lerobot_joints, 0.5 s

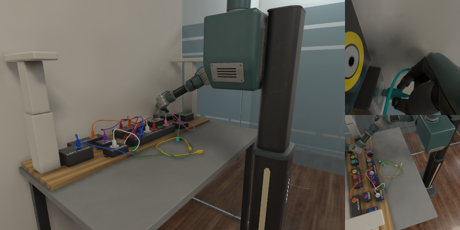R joints 66 32 -99 53 5 -65 54, 711 -402 86, 5 -83 -55, 98 -6 18, 4, tips 14 33 125, 16 59 126, 7 45 63, -10 43 56, -22 42 51. Torso joints 753. Base. Camera -240 706 402, 61 -76 -23, -78 -62 -1
{"j1.pos": 65.8, "j2.pos": 32.2, "j3.pos": -98.9, "j4.pos": 52.9, "j5.pos": 4.7, "j6.pos": -64.9, "j7.pos": 54.4, "grip.pos": 4, "thumb_x.pos": 14.5, "thumb_y.pos": 32.7, "thumb_z.pos": 125.1, "index_x.pos": 15.8, "index_y.pos": 59.3, "index_z.pos": 126.1, "middle_x.pos": 6.9, "middle_y.pos": 44.7, "middle_z.pos": 62.6, "ring_x.pos": -10.2, "ring_y.pos": 43.2, "ring_z.pos": 56.2, "little_x.pos": -21.9, "little_y.pos": 41.6, "little_z.pos": 50.9, "t1.pos": 752.9, "forward.pos": 0.0, "left.pos": 0.0, "turn_left.pos": 0.0}

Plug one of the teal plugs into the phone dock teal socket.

{"j1.pos": 65.2, "j2.pos": 30.9, "j3.pos": -98.1, "j4.pos": 50.4, "j5.pos": 5.0, "j6.pos": -64.9, "j7.pos": 54.3, "grip.pos": 0, "thumb_x.pos": 16.0, "thumb_y.pos": 49.8, "thumb_z.pos": 119.5, "index_x.pos": 18.2, "index_y.pos": 42.4, "index_z.pos": 120.6, "middle_x.pos": 6.9, "middle_y.pos": 44.7, "middle_z.pos": 62.6, "ring_x.pos": -10.4, "ring_y.pos": 43.4, "ring_z.pos": 56.0, "little_x.pos": -21.5, "little_y.pos": 41.6, "little_z.pos": 50.8, "t1.pos": 752.8, "forward.pos": 0.0, "left.pos": 0.1, "turn_left.pos": 0.0}
